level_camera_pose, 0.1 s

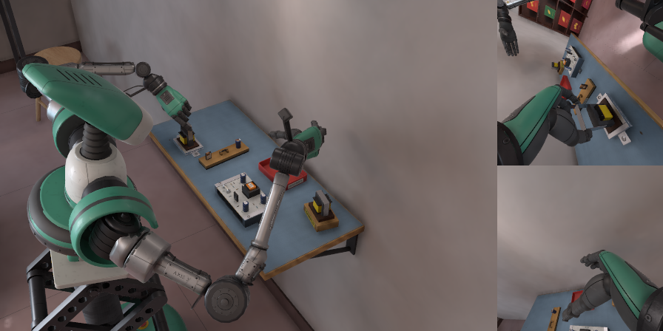R 106 868 1173, -33 39 86, 94 2 35, 96, tips 15 -12 123, 21 106 124, 4 106 125, -13 107 122, -28 104 102. L -232 1106 1540, 40 88 26, -52 -1 85, 35, tips 15 -13 125, 15 -81 125, 6 -45 63, -10 -42 56, -22 -42 51. Base. Camera 1205, -1 64 77, 100 1 0
R526717543467539586594502535096t500500500i500500500m500500500r500500500l500500500 L442777635540588526448499585035t500500500i500500500m500500500r500500500l500500500 B500500500

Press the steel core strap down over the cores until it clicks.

L442782635541588526448499585019t501479497i503521497
